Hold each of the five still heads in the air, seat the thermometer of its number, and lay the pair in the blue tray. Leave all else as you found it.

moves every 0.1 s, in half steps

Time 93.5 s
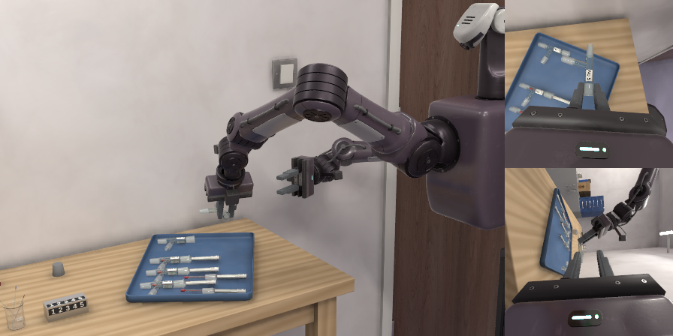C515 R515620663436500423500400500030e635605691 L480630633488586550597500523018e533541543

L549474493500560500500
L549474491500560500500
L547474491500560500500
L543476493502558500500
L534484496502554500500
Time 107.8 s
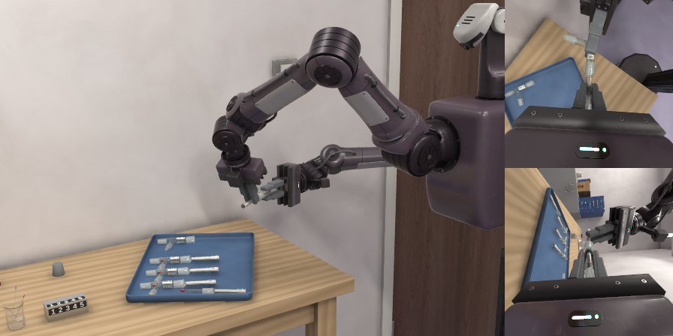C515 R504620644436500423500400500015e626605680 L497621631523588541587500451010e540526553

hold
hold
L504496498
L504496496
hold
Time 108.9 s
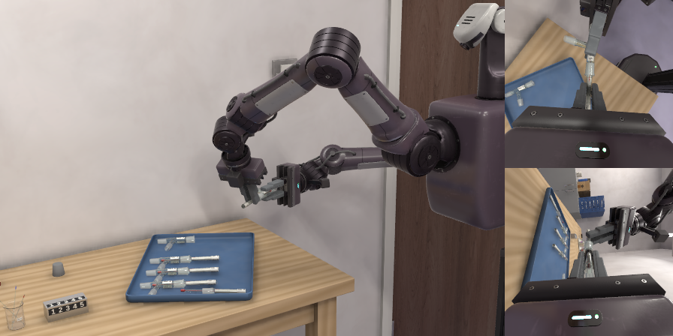C515 R504621644436500423500400500017e626605680 L497621630523588542587500451010e540526553

hold
hold
hold
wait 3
R515498519 L493498482
R528498542 L482498461
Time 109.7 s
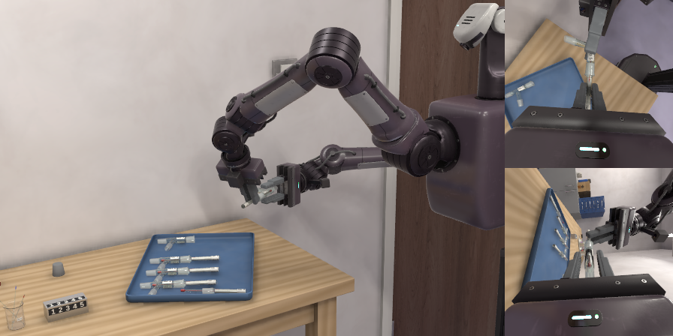C515 R505621645436500423500400500030e626605681 L497621629524588542587500451010e540526552

R540496563 L471500448
R546496573 L465502444
R540498567 L470506462500492500500
R531498548 L477510485500482500500
R519498523 L480510499498468500500
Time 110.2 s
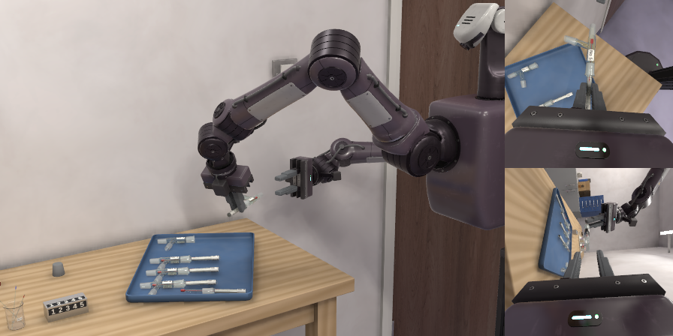C515 R514620662436500423500400500030e634605690 L488623619521588543590500456010e540527550

R510498507 L482510507498454500500
L481512513500446502500
R504498498 L479516517500444502500
L479520519500444500500
L477520521500442500500
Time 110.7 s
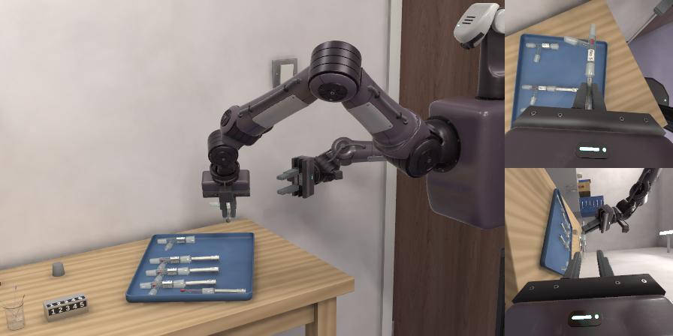C515 R515620663436500423500400500030e634605690 L482627623498588547600499505010e539532544

L477520521498442500500
L477518521498442500500
L479520519500444500500
L477520519500442502500
L477520517498442500500
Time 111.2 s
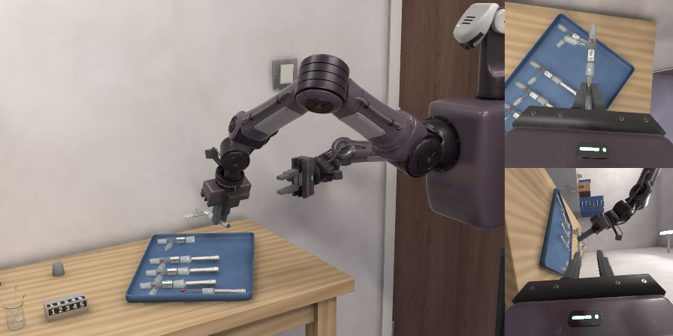C515 R515620663436500423500400500030e634605690 L475634629474589539582499557010e533538546

L479520517500444500500
L479520515500442502500
L479518515498442500500e455528549
L481518515498442500500e458520564
L483518511500442500500e466510572
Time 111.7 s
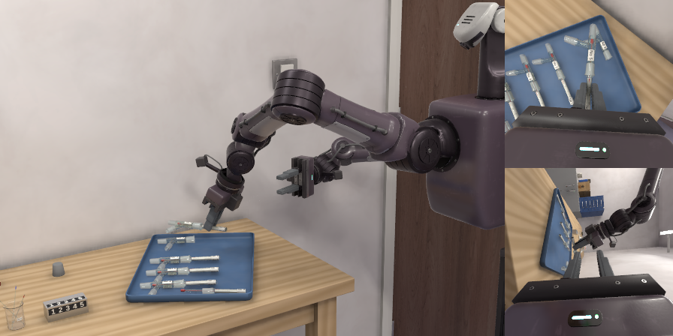C515 R515620663436500423500400500030e634605690 L468640633459589519541500591010e522545557

L488516507500446500500
L492512508500450502500
L496516508500462502500
L496522508500474500500
L494536508
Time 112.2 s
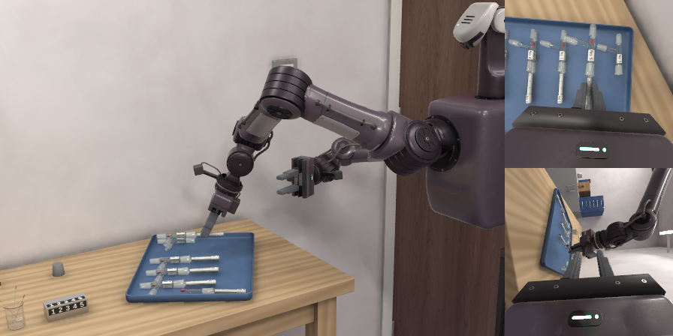C515 R515620663436500423500400500030e635605690 L465645635455589500501500600010e518545575

L494548508
L498540502
L502522500
L504506500
L504500498500500500514
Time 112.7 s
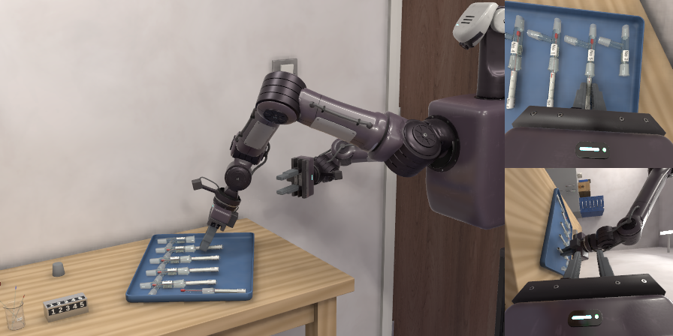C515 R515620663436500423500400500030e635605690 L464654637455589500500500600010e516548580

hold
hold
hold
hold
hold
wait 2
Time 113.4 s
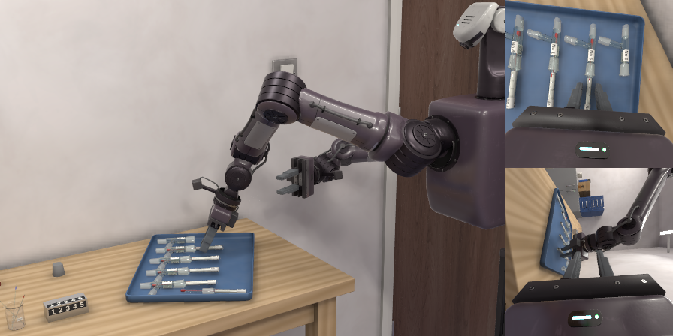C515 R515620663436500423500400500030e634605690 L464655637455589500500500600024e516548580

L502480500
L502464504500500502506
L499458518
L492460536500498502500
L485472555500498504500
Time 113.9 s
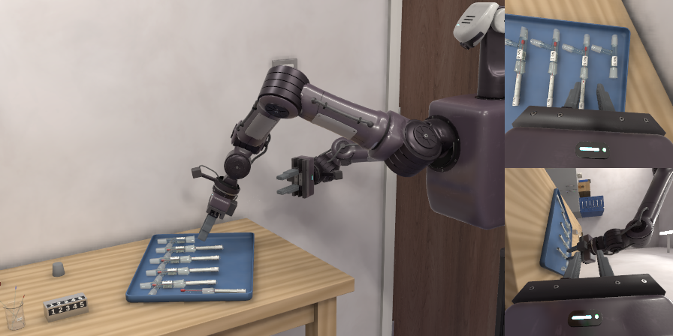C515 R515620663436500423500400500030e634605690 L462647641454589499499500600030e518545582

L484484567500498506500
L489492557500500506500
L494494540502500504500
L497494520
L500496506500500502500
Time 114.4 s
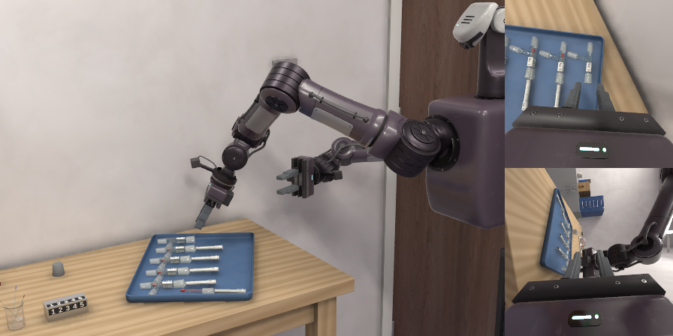C515 R515620663436500423500400500030e634605690 L459645654451587499498500600030e519545595

hold
hold
hold
L492512498500500500496
L482528497500498500500
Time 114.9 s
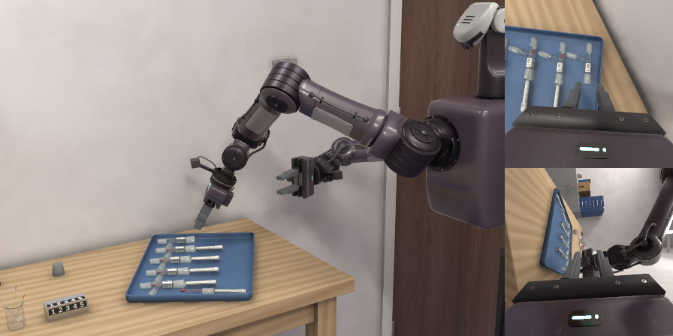C515 R515620663436500423500400500030e634605690 L459645654450587499498500600030e519546597

L476538495
L476540497
L484532497502500502500
L492518498
L498506498
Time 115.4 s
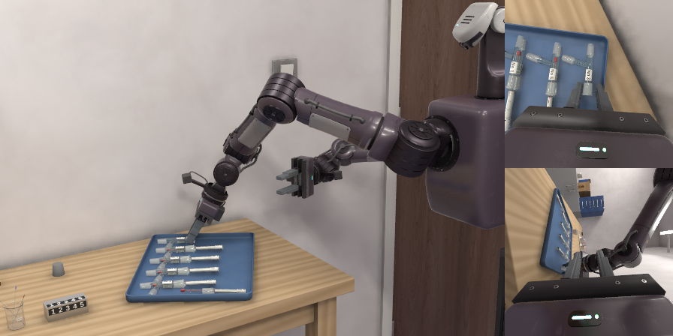C515 R515620663436500423500400500030e635605690 L452655654450587499497500600026e517551600

hold
hold
L502498498500500500474
hold
hold
hold
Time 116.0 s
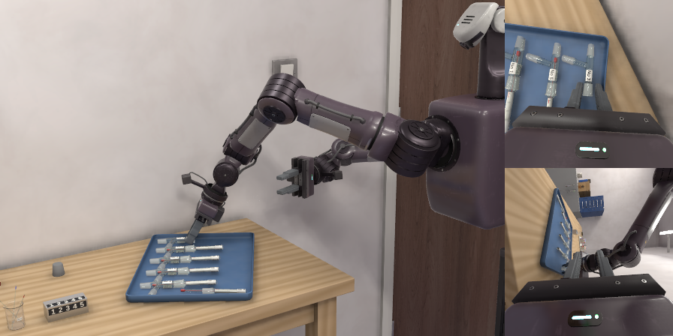C515 R515621663436500423500400500030e634605690 L452655654450586499497500600024e517552600

hold
hold
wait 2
L504478498
L508456498
L516446493500502500500
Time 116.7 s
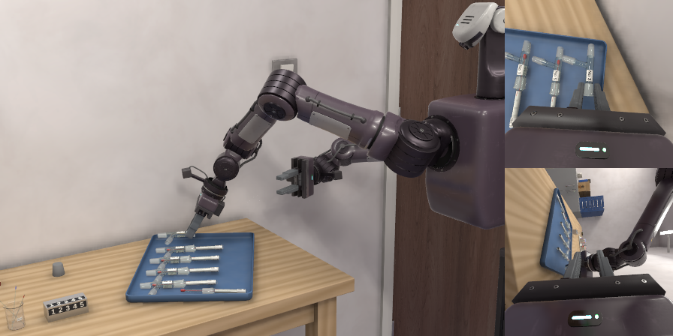C515 R515621663436500423500400500030e634605690 L453650653450586499498500600018e518549598

L523450489500508500500
L523464491500524500500
L520478495500540500500
L526482494500550500500
L535478490500556500500
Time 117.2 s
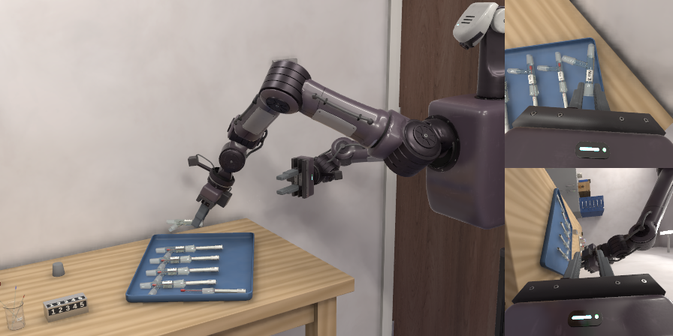C515 R515621663436500423500400500030e634605690 L458643652451587513525500597018e519543584

L543474487502558500500
L547472485502558500500
L549474487502560500500
L549474487500560500500
L549474485500558502500
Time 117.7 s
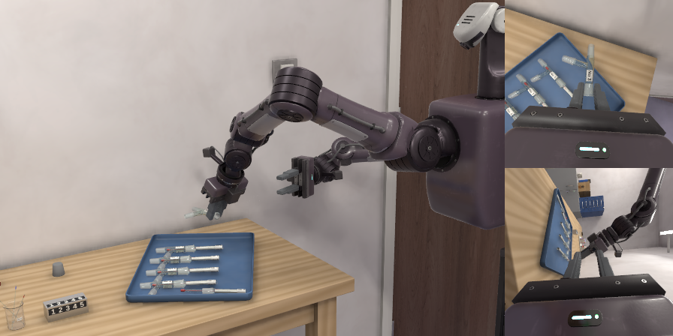C515 R515620663436500423500400500030e634605690 L472635647468586539577499564018e522544559

L549474485500558502500
L551474483500558500500
L551474481500560500500
L551474481502560500500
L549474481502558500500
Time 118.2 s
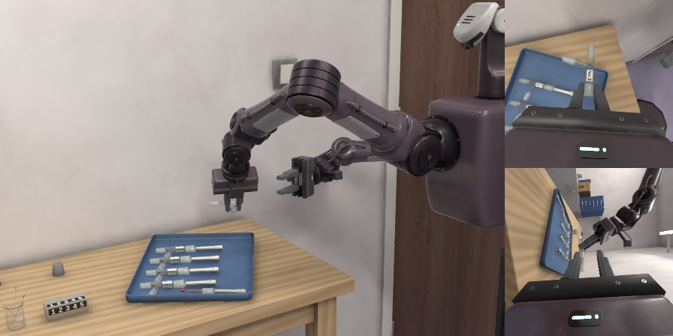C515 R515620663436500423500400500030e634605690 L485629643493585552599500514018e530539548

L549474479500558500500
L549476479500558500500
L545478483500558500500
L539482484500556500500
L531484488500546500500
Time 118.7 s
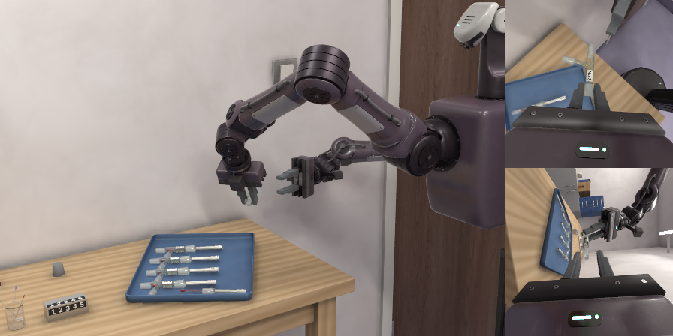C515 R515620663436500423500400500030e634605690 L496624638520585548592500461018e534533549

R502498496 L526488494500534500500
R493498478 L528488504500518500500
R483498457 L531488510
R470498434 L524490505
R463498422 L510496501
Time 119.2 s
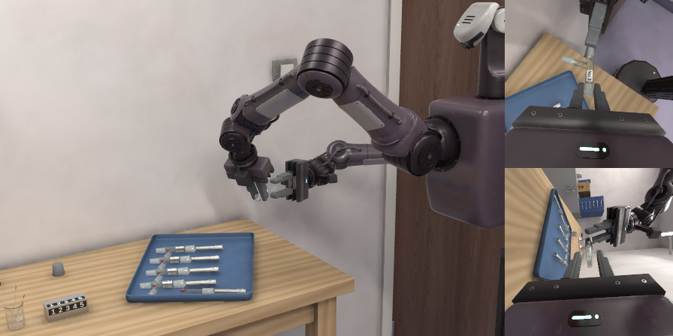C515 R509620652436500423500400500030e631605686 L502621639526585545587500450018e536531551

R466498430
R475498448e474492470
R490498473500500500500e485492485
hold
hold
